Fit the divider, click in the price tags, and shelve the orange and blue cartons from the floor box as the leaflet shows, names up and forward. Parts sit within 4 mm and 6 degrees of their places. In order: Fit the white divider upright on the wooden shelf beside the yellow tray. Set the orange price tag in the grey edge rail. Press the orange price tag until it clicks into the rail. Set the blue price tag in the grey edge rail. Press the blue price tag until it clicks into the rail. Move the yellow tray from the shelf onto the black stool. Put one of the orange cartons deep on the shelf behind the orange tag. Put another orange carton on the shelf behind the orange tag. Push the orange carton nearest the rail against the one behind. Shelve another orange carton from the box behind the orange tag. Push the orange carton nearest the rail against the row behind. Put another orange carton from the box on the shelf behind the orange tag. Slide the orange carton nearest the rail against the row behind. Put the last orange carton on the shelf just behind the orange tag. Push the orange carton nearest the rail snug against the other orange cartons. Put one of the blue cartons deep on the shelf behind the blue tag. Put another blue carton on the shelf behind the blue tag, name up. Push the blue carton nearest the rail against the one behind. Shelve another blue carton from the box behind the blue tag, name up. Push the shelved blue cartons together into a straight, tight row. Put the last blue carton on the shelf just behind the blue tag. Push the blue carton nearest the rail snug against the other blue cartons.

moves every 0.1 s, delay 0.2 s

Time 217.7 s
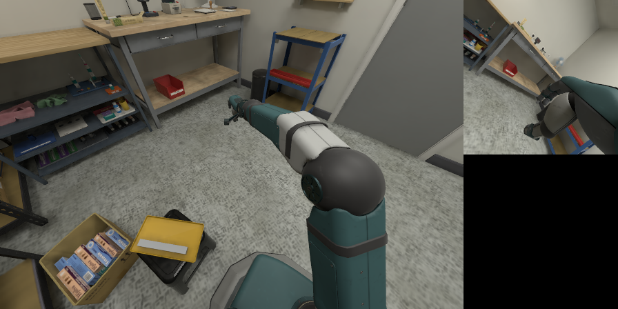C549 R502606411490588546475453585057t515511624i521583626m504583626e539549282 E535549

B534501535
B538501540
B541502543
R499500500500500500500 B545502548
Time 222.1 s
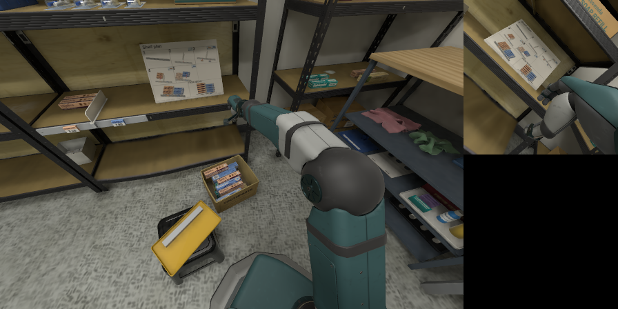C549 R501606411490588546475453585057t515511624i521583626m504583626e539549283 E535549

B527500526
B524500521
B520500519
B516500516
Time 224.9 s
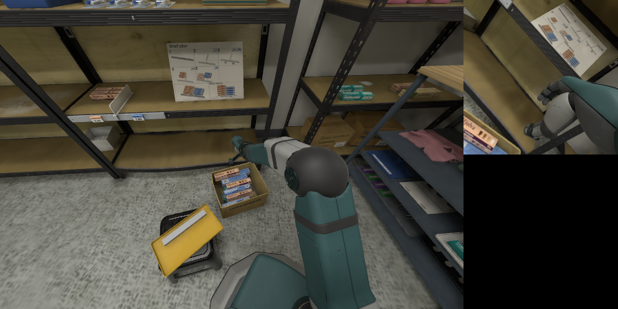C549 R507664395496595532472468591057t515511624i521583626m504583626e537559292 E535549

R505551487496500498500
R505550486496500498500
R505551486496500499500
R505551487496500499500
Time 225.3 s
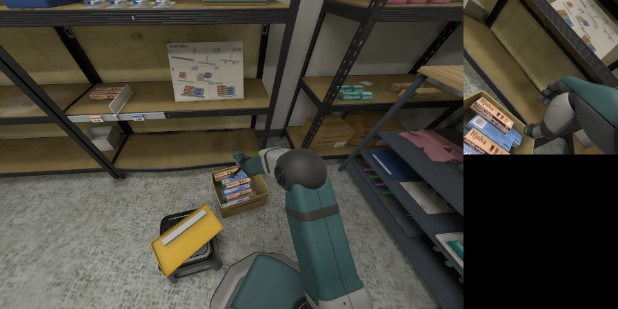C549 R509683390498596527471473592057t515511624i521583626m504583626e535569299 E535549

R505551487496500498500
R505550487496500498500
R505550486496500498500
R505550486497500498500
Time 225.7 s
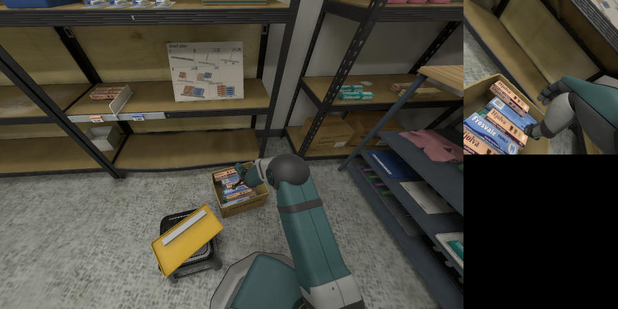C549 R511705384500598521470480593057t515511624i521583626m504583626e533582306 E535549

R505549487497500498500
R505543489497500499500
R504533492498500499500
R502518495
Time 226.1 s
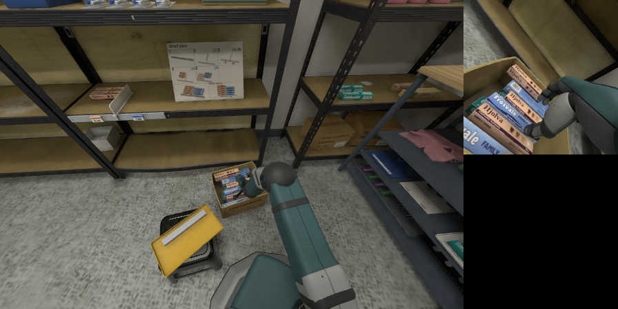C549 R514728378502599516469485594057t515511624i521583626m504583626e533596311 E535549

hold
hold
hold
hold
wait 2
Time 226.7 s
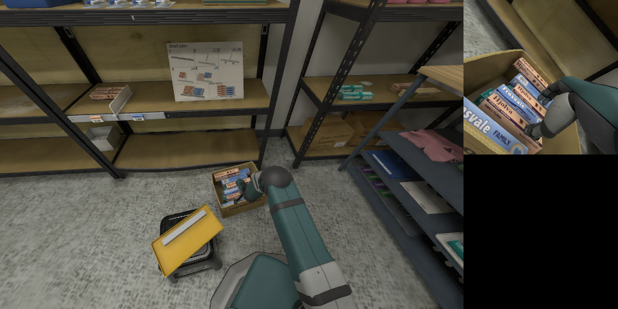C549 R514730377502599516469486594057t515511624i521583626m504583626e533600312 E535549

R512506505495500497500t500505500i500496500m500495500
R525512511491501494500
R534516516488501493500t500505500i500496500m500495500
R539518518486500492500t500502500m500499500
R542519518485500492500t500506499i500496499m500498499
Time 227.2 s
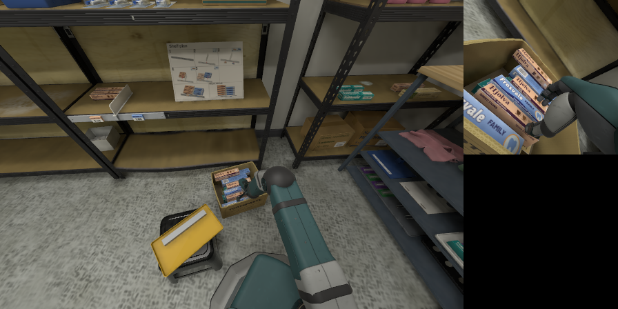C549 R525736382511599502470502595048t515515624i521579626m504578626e537604314 E535549

R541519518486500494500t500501500i500498500
R534519515488499495500t500506499i500495499m500497499
R525519510491499497500t500499500i501500500m500500501
R514520506i500501500
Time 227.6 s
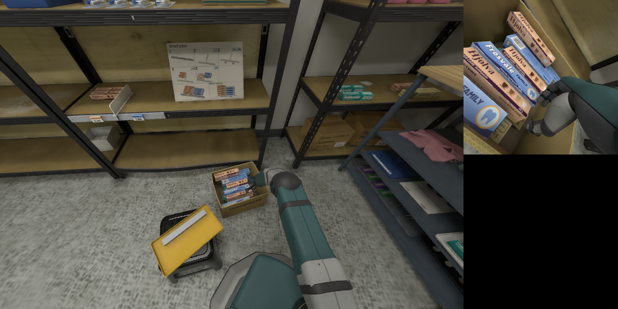C549 R539743387519597484470521593043t515518624i521576625m504576625e546616316 E535549

R504521502
R497517499500500500500
R492511497500500501500
R487506495
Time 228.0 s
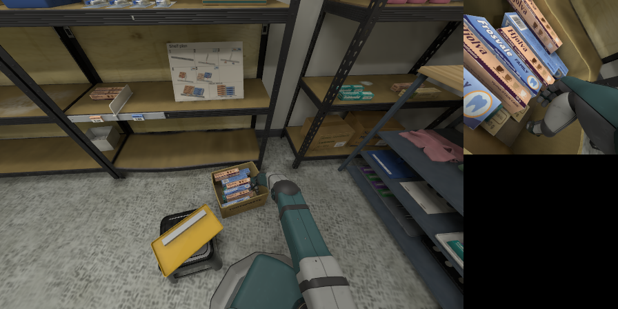C549 R542752388520596480470526592044t515518624i521577625m504577626e547627315 E535549

R484502495500500501500
R482500494499500501500i501500500
R482500494499500501500
R482500493500500501500
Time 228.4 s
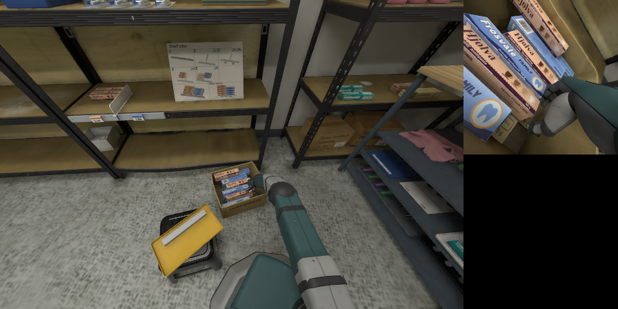C549 R535753386518596479470526592044t515517624i520577625m504577626e544627315 E535549

R483500494500500501500i501500500
R490500496499500501500
R496500499i501500500
R498500500500500500500
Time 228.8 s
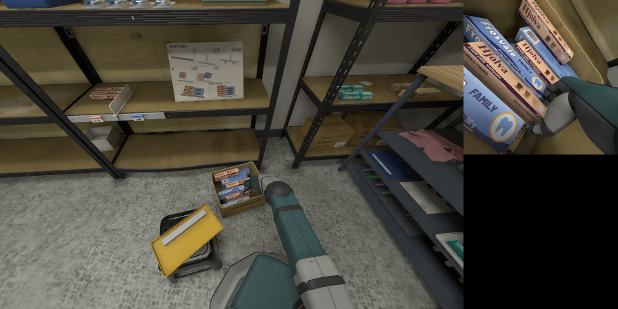C549 R530753384516596479470525592045t515517624i521577625m504577626e541626315 E535549

Rt500504500i501495500m500494499
Ri500495500
Rt500504500m500494499
Rt500499500i500495500m500495500
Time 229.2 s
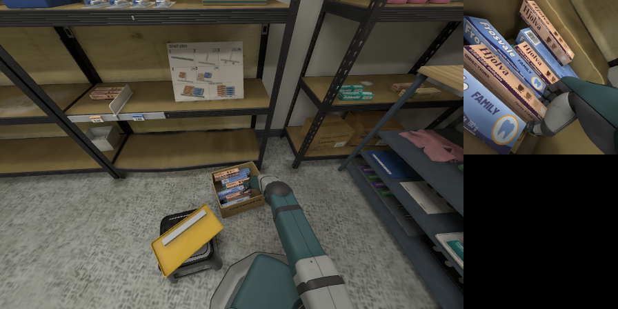C549 R530753384516596479470525592038t515520624i521573625m504572625e541626315 E535549

Rm500496500
Ri500495500m500496500
Ri500495500m500501500
Ri500495500
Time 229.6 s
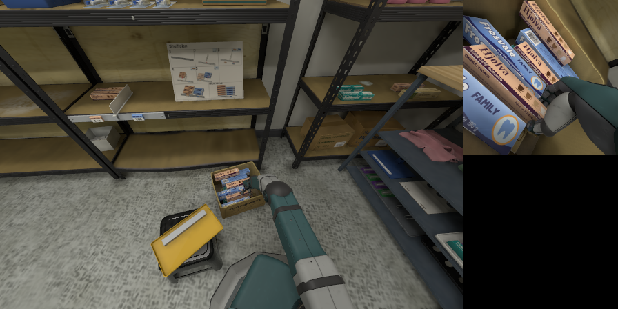C549 R530753384516596479470525592035t515519624i521570625m504568625e541626315 E535549

Ri500498500
Rt500505500i500497499m500497500
Rt501510499i500494498m500495499
Rt501514498i500492498m500495499
Rt501510498i500493498
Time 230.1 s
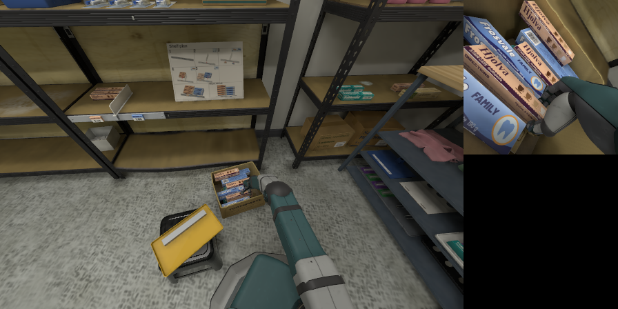C549 R530753384516596479470525592033t515520624i521568625m504568625e541626315 E535549

Rt500508499i500494499m500497499
Rt500507499
hold
Rt500508498
Rt500510498i500493498
Rt501511498i500492498m500496499
R502500500t501512498
R508500502
R515500504500500499500t500509498i499493498m500497499
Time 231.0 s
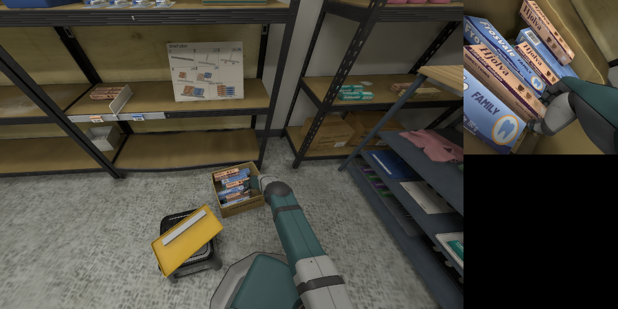C549 R530753384516596479470525592031t515521624i521567625m504568625e541626315 E535549

R519500506501499498500t500507499i499495499
R521500506
R520500506501500498500
R520500506
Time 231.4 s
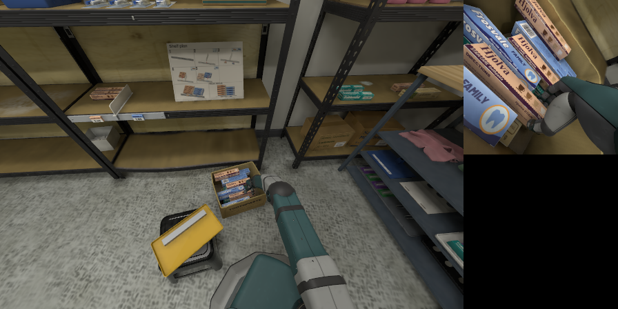C549 R538753387519596480470525592032t515520624i521567625m504568625e545627315 E535549

R520500506500500498500
R519500506500499498500t500506499i500496499m500498499
R513500504t500502500i500499500m500499500
Rt500499500i500501500m500501500
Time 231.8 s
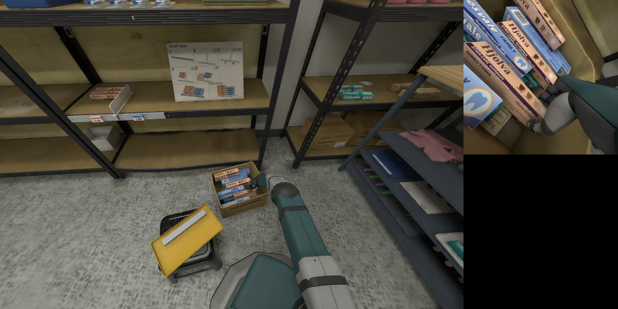C549 R546753389521596480470526592032t515520624i521567625m504568625e549629315 E535549

R501500500501500500500t500497500i500503500m500503500
Rt500495500i500505500m500505500
Rt500494500i500510500m500509500
Rt500499500i500507500m500506500
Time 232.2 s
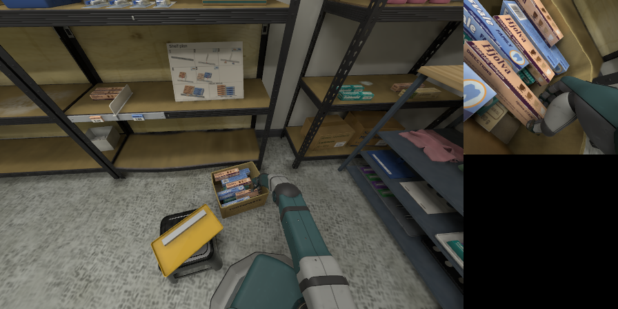C549 R547753389521596481470525592040t515517624i521571626m504572625e550629315 E535549

Ri500504500
hold
hold
R498499500
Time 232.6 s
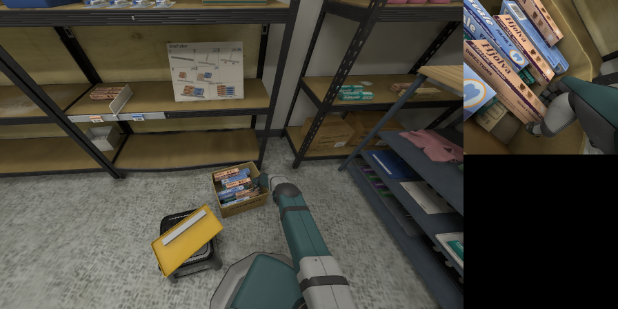C549 R547753389521596481470525592046t516516624i521577626m504577625e550629315 E535549

R492499497
R485500495499500501500
R481500494499501502500
R480500494
R480499494500500502500
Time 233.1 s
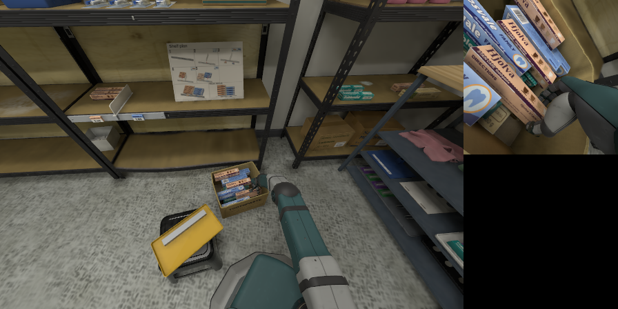C549 R541753388520596480470526592045t516516624i521577626m504577625e547628315 E535549

R480500494
R481500494499501502500
R481500494
R488500496
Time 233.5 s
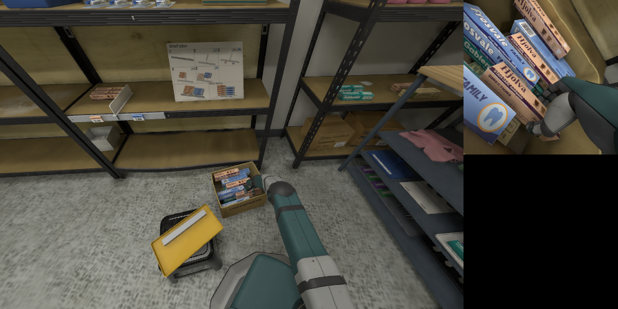C549 R533753385517596479470525592045t516516624i521577626m504577625e543626315 E535549

hold
R499500500500500500500
Rt500506500i500495500m500495500
hold
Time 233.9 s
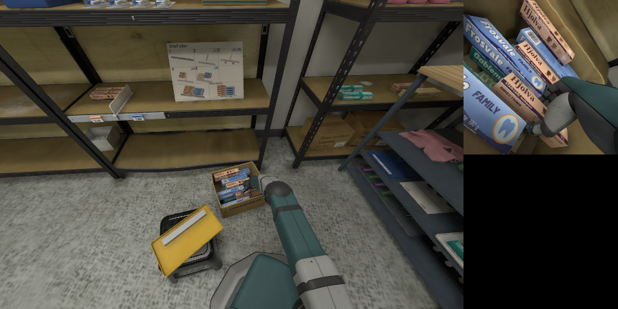C549 R530753384516596479470525592045t516517624i521577626m504577625e541626315 E535549

Ri500494500m500495500
Rt499500500i500494500m500495500
Rt500499500i500494500m500495500
Ri500494500m500499500
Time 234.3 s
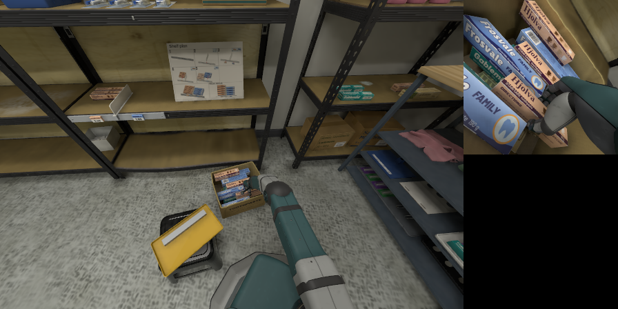C549 R530753384516596479470525592035t515521624i521571626m504571626e541626315 E535549

R500500500t500504499i500498499m500499499
Rt500510499i500496499m500498499
Rt501514498i500493498m500496499
Ri500492498m500496499
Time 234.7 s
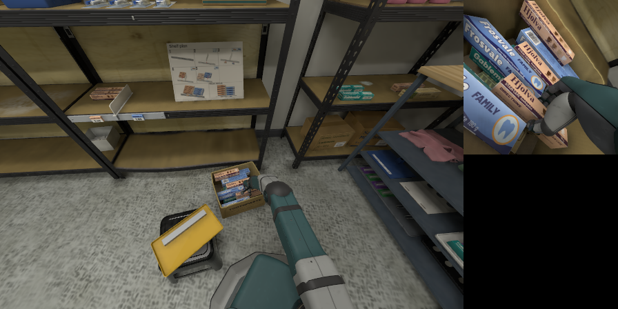C549 R530753384516596479470525592033t515522624i521569626m504570625e541626315 E535549

Rt501513497i500490497m500494498
hold
Ri500491498
Rt501514497m500495499
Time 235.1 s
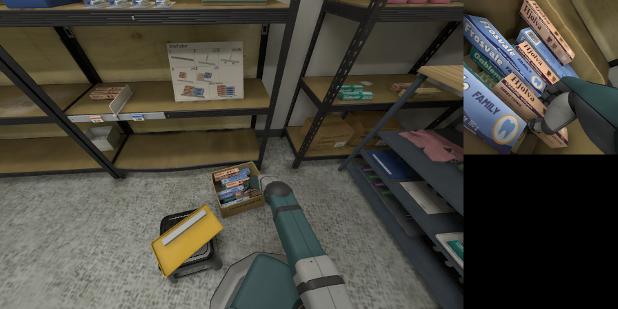C549 R530753384516596479470525592031t515522624i521568625m504569625e541626315 E535549

hold
hold
R500489500
R499477500
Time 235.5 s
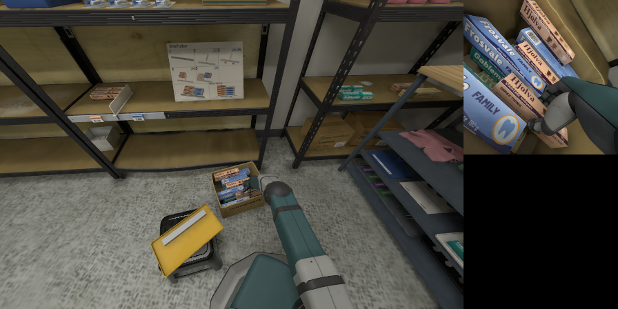C549 R530753384516596479470525592031t515522624i521568625m504569625e541626315 E535549

R498464501
R498456500
R499449500
R499446499
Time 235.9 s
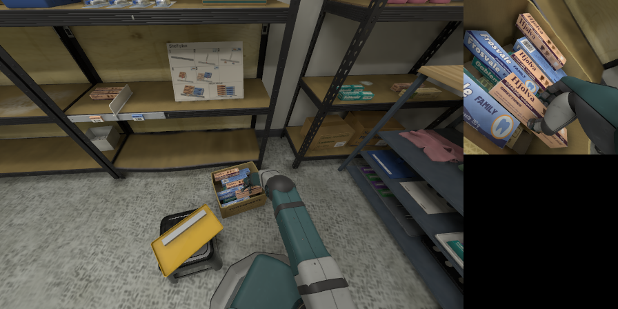C549 R529740384516596479470525592031t516522624i521568625m504569625e541612315 E535549

R495445498501499500500
R489446496504498501500
R481450493507497501500
R474453490509496502500
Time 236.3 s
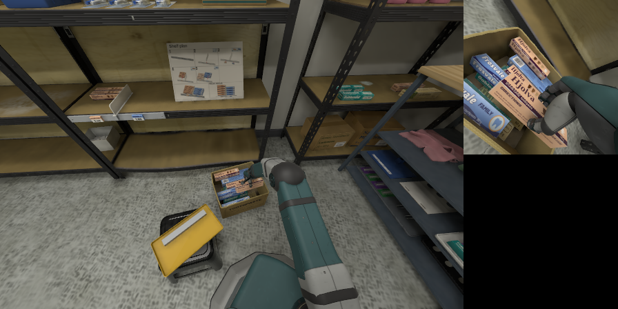C549 R527717383516597483468522592031t516522624i521568625m504569625e540591311 E535549

R469456488510495503500
R467457488511495504500
R467457488511495504500
R467457487511495504500
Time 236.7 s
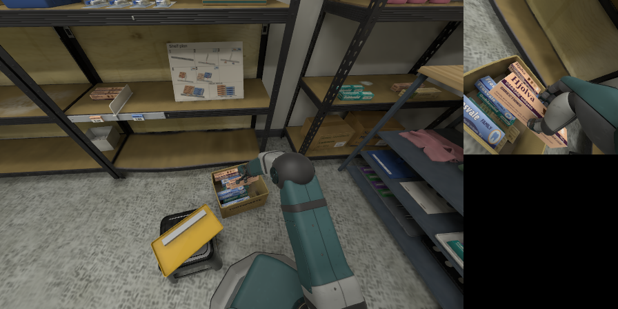C549 R513695379512599501461504592031t516522624i521568625m504569625e535573302 E535549

R466457487511495505500
R466457487511495505500
R467457487511495505500
R468458486510495506500
